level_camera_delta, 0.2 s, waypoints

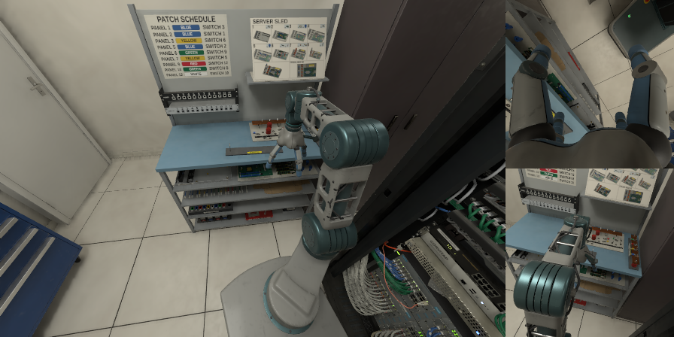R 153 500 565, 0 100 0, -92 0 -40, 160, tips 0 -93 158, 93 0 158, 0 93 158, -93 0 158. Base. Camera 675, 0 70 71, 100 0 0

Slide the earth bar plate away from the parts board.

R500500500i500500500r500500500 B501500500
